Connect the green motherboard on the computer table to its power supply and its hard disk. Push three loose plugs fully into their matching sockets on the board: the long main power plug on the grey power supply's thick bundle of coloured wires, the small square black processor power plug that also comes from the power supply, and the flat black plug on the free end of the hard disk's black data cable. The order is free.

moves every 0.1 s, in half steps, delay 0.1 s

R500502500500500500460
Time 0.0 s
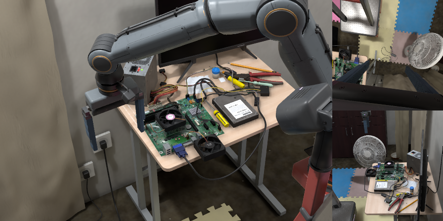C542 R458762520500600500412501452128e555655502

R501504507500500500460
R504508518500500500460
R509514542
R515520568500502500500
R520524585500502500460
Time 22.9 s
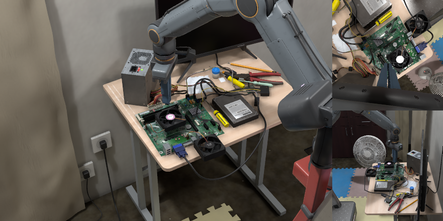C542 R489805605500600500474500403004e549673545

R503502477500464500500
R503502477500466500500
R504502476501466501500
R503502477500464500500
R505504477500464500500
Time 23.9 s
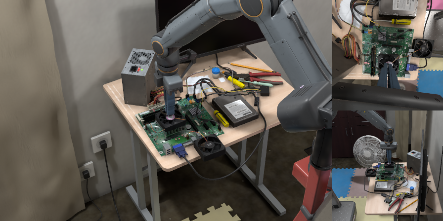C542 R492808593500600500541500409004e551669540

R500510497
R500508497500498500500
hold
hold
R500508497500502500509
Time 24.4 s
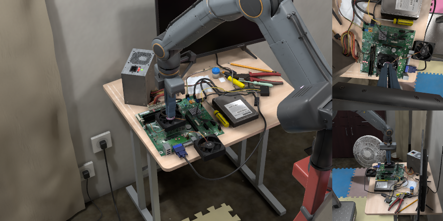C542 R492809593500600500544500410004e551669540

hold
hold
hold
hold
R500508497500500500509
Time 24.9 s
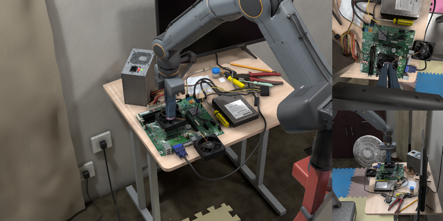C542 R492809593500600500543500410005e551669540

R500508497500500500509
R500508497500500500509
R500508497500500500509
hold
R500508497499502499509
R500508497500502497500
R500508497503500494500
R500508497506500489509
R500508497507500484500
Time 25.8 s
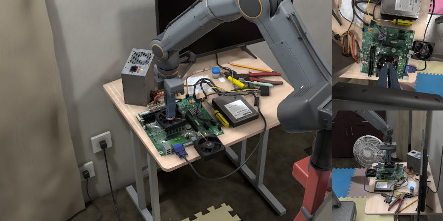C542 R492809593503600502543500410005e549670539

R500508497508500483500
R500508497510500482500
R500508497508500480500
R500508497508500480500
R501508499507502482500
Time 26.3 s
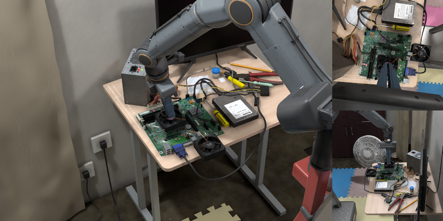C542 R492808593521597510544500410005e542674537

R501508499508502483500
R501508499510500482500
R501508499508500480500
R501508499507502482509
R501508499507502484500
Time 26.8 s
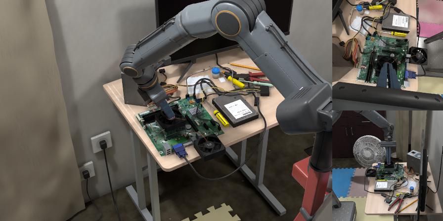C542 R492808593538591518544500410005e534680536

R501508499506500489500
R501508499504500493500
hold
hold
hold
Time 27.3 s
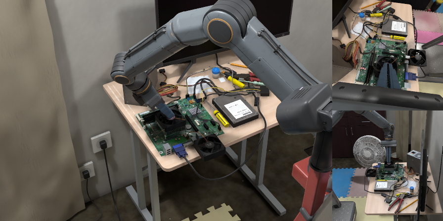C542 R492808593544587522544501410005e531682535

hold
hold
R501508499497502503490
R501508499496502507500
R500508500493500516500
R500508500489500523500
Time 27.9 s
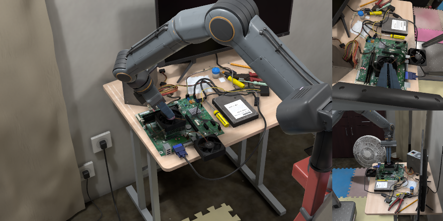C542 R492808593539590519544500410005e534680536

R503508500486502526500
R500510500487502527500
R500510500487500527500
R500510500487500527500
R499510499489502526500
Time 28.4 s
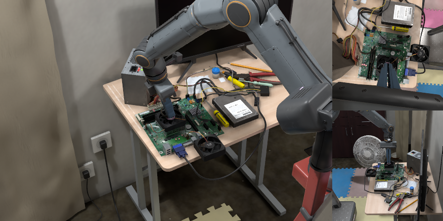C542 R492808593517598508544499410004e543673538

R499510499490502524500
R499510499493500518500
R497510500497500511500
hold
R496510499501500501500
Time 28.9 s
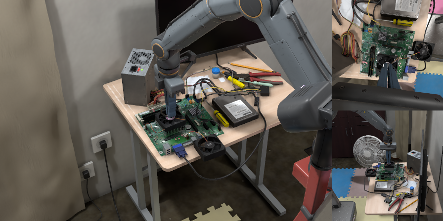C542 R493809593501600500543500410004e550669540

hold
hold
R499502499500500500500
hold
hold
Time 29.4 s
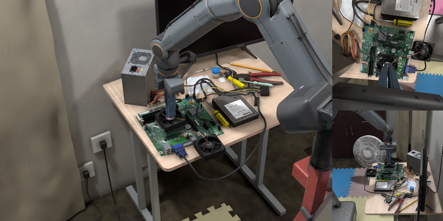C542 R492809593501600500544500410004e550669540

hold
R500502497500500500510
R500502497500500500505
hold
hold
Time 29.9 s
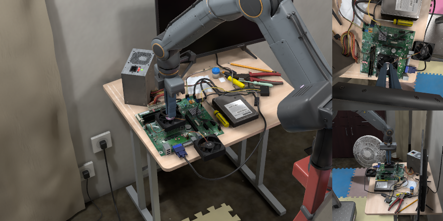C542 R492809593501600500544500410014e550669540

hold
hold
hold
hold
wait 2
R500504500
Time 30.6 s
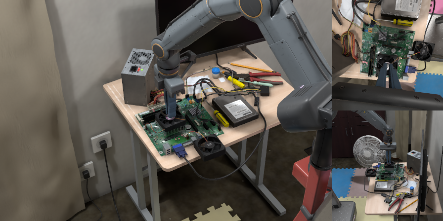C542 R492809593501600500543500410008e550669540

R500504500500500503500
hold
hold
hold
R499508499
R499512499501500499500
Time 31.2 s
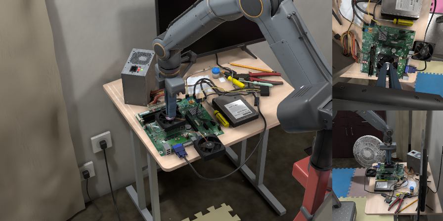C542 R492809593499600500543500410008e551669540

R499514499501500496500
R499514499504500493500
R499514499507500487500
R499514499508502483500
R499514499507500482500
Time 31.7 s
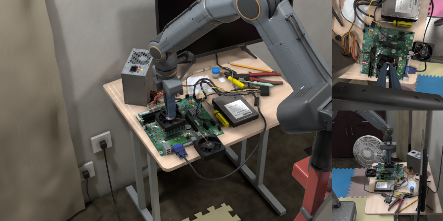C542 R492809593508600504543500410008e547671539

R499514499507500482500
R500514497510500482500
R501512499510500482497
R501512499508500480500
R500512497508500480500
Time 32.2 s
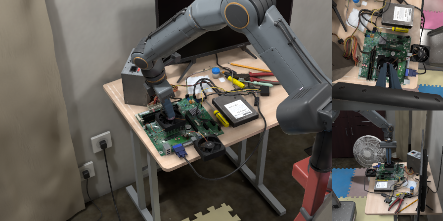C542 R492809593525596513543500410008e540676537

R501512499508500480500
R503512497508500480504
R503514497508500480504
R503514497508500480500
R504512499508500480500
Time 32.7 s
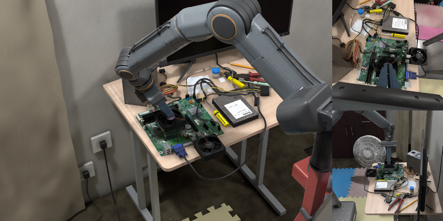C542 R492808593543588521543501410004e531683536

R503514500507500482500
R504514499507500482500
R504512499508500480500
R504512499510502479500
R506514500508502480500
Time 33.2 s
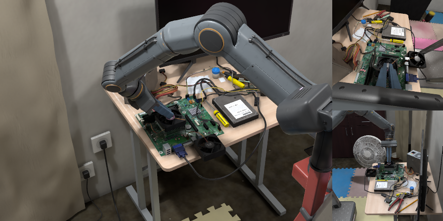C542 R491808593556578528544501410007e525689535

R506514500507500482500
R507514499507500482500
R507514499506500486500
R507516499503500491500
hold
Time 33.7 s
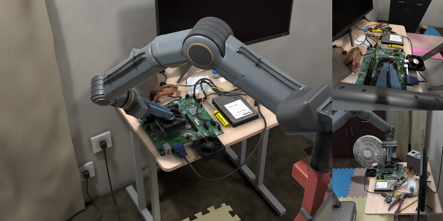C542 R491808593568565534544501410007e518699533

hold
hold
R506516500496502501500
R506516500496502504500
R506514500493500510500
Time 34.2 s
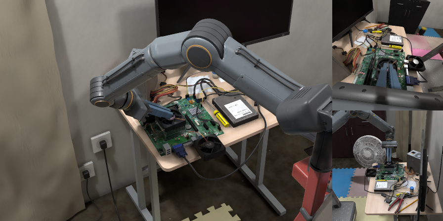C542 R491808593568566533543501410007e518698534

R504514499492500514500
R504514499489500517500
R503514497490500518500
R501514499489500520500
R501512499489500520500
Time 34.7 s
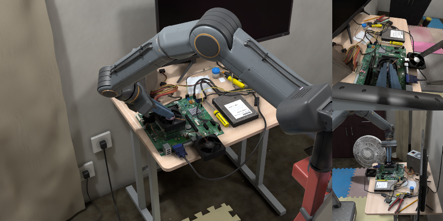C542 R492808593558576529543501410007e523692534

R501512499489500520500
R501512499489500520500
R500512497489500520500
R500510497489500520500
R500510497492500520500
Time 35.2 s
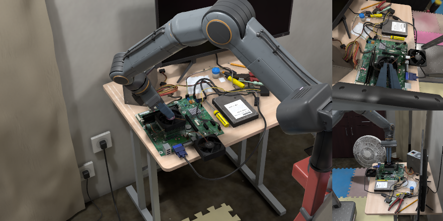C542 R492808593542588521543500410007e532682536

R499510499493500518500
R499508499493500513500
R501508499496500507500
hold
R500508497499500501500
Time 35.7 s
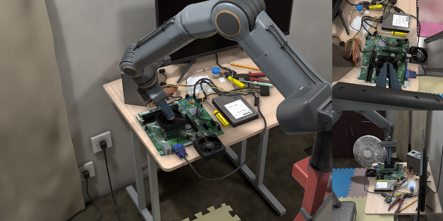C542 R492808593534593517544501410007e536678536

hold
hold
R500508497500500500493
hold
hold
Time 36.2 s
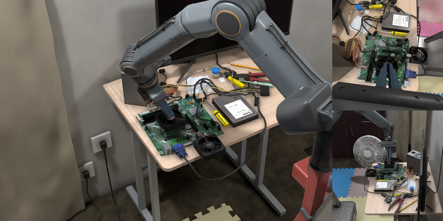C542 R492808593534593517544501410007e536678536

hold
hold
hold
hold
hold
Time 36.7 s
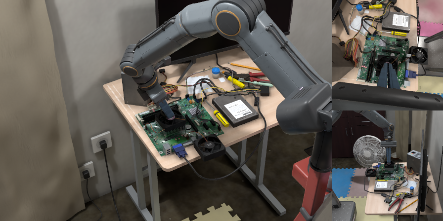C542 R492808593534593517544501410004e536678536

R499508499497500506500
R499506499494500511500
R499504499489500520500
R497500497486500526500
R497498497486500531500
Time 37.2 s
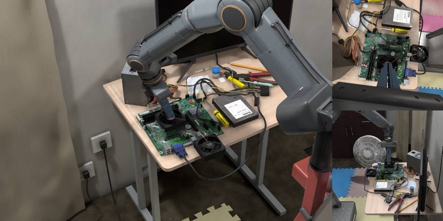C542 R492808593523597511544500410004e540675537

R499496499485500533500
R499496499485500533500
R497498497485500533500
R499498496485500533500
R499498496485500533500
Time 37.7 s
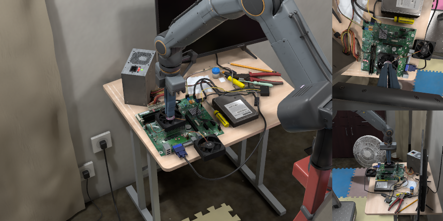C542 R492808593490599495544499410004e554668541

R500498497486500534500
R500500497486500534500
R500502497485500533500
R501502499486500531500
R500506500490500524500
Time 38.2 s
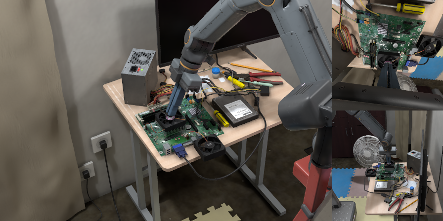C542 R492808593460590481543500410004e562667547

R499508499494500514500
R497510497
R497512494500500500500
R497512494
hold
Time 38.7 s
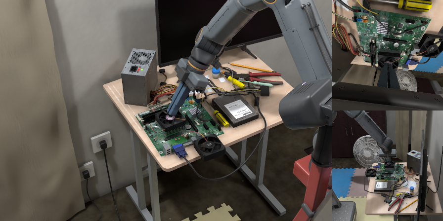C542 R492808594454586478543500410004e563668549

hold
R500502500500500500500
hold
hold
hold
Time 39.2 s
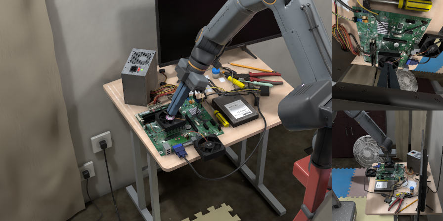C542 R492808594454586478543500410004e564668550

hold
hold
hold
hold
hold
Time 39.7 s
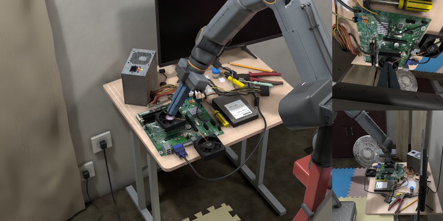C542 R492808594454586478543500410004e563668549

R500502497500500500510
R500502497500500500505
hold
R499508496
R497512494501500499500
hold
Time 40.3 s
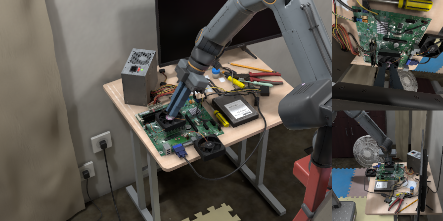C542 R492808594454586479543500410010e563668550

hold
R500502500500500500497
hold
R501502499500500500504
R501502499
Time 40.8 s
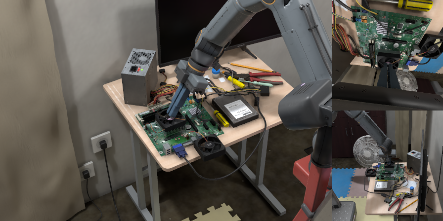C542 R492809593454586478543500410004e563669550

R503504500
R504506501
R506506500
R503504500
R501504499
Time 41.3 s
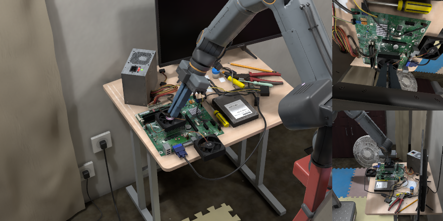C542 R494810594454586478543500410007e563669550

hold
hold
R499502499501500499495
hold
R499502499500500500500
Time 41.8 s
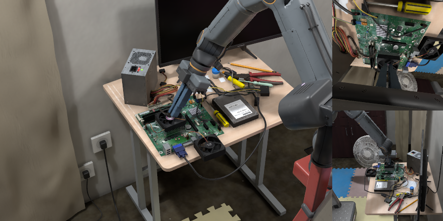C542 R494810594455587479543500410007e563669550

hold
hold
R500502497
hold
hold
R500502497501500496500
